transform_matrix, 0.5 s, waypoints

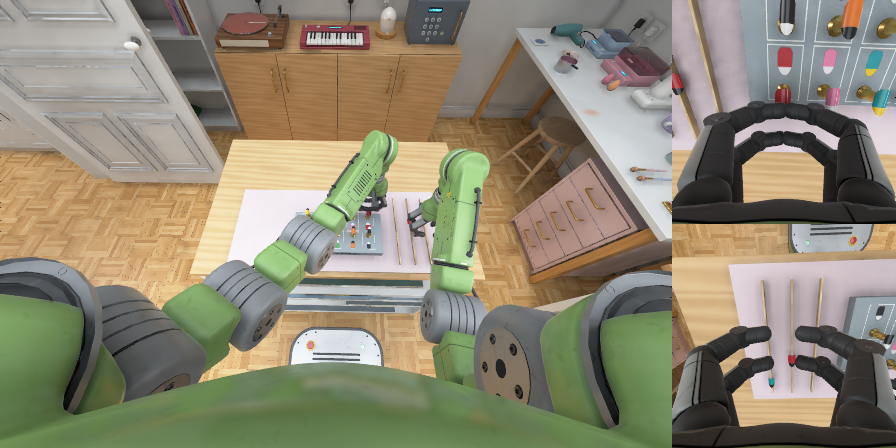R 435 -266 111, -8 0 -100, 0 100 0, 23, tips 19 -20 131, 18 19 130, -18 20 131, -18 -19 130. L 552 -100 64, -3 0 -100, 0 100 0, 0, tips 18 7 130, 18 -4 129, -18 -6 131, -18 6 131. Base. Camera 98 0 755, 48 1 -87, 2 -100 0
right matrix: -0.997 0.002 -0.079 0.435 0.002 1.000 -0.003 -0.266 0.079 -0.003 -0.997 0.111; gripper: 0.023; thumb: 0.019 -0.020 0.131; index: 0.018 0.019 0.130; middle: -0.018 0.020 0.131; ring: -0.018 -0.019 0.130
left matrix: -0.999 -0.002 -0.033 0.552 -0.002 1.000 -0.003 -0.100 0.033 -0.003 -0.999 0.064; gripper: 0.000; thumb: 0.018 0.007 0.130; index: 0.018 -0.004 0.129; middle: -0.018 -0.006 0.131; ring: -0.018 0.006 0.131
base: 0.000 0.000 0.000

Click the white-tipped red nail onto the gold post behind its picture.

right matrix: -0.997 0.002 -0.080 0.436 0.002 1.000 -0.003 -0.266 0.080 -0.004 -0.997 0.111; index: 0.018 0.019 0.131
left matrix: -0.999 -0.002 -0.033 0.559 -0.002 1.000 0.000 -0.100 0.033 0.000 -0.999 0.062; thumb: 0.018 0.002 0.127; index: 0.018 0.004 0.126; middle: -0.018 0.003 0.125; ring: -0.018 -0.004 0.125
